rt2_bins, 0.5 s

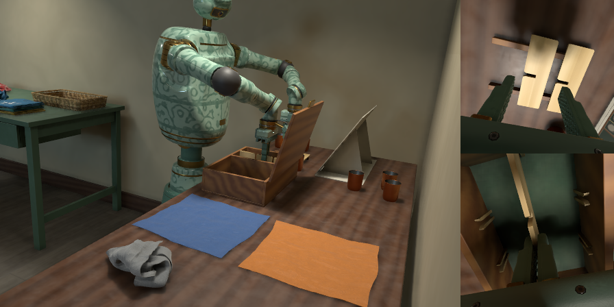R 395 -122 78, -1 -1 -100, -5 -100 1, 4. L 410 205 100, 0 -1 -100, 100 -4 0, 57. Base. Camera 846 -1550 516, -37 89 -28, 91 40 7

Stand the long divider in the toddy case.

0 128 128 118 128 128 128 255 128 128 128 128 128 128 123 128 128 128
